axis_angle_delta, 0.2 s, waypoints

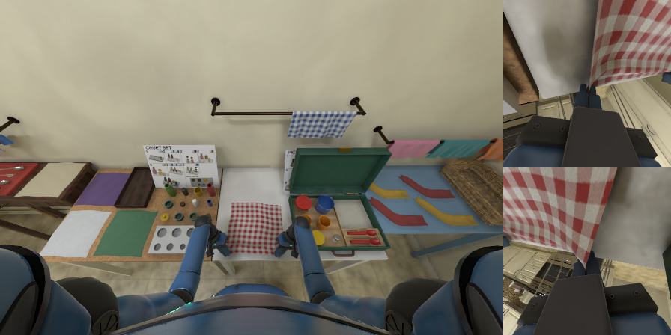R 338 -132 27, -36 40 -84, 0 -91 -42, 6. L 342 127 26, -36 -41 -84, 2 -90 43, 5. Base. Head 0 50. Camera 152 0 961, 62 0 -78, 0 -100 0

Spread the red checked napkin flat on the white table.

right position: -0.5 -0.1 0.0; rotation: -0.14 0.98 -0.14 3.6; gripper: 0.0
left position: -0.4 0.1 0.0; rotation: 0.15 0.94 0.30 3.3; gripper: 0.0
base: 0.0 0.0 0.0
head: -0.1 0.0
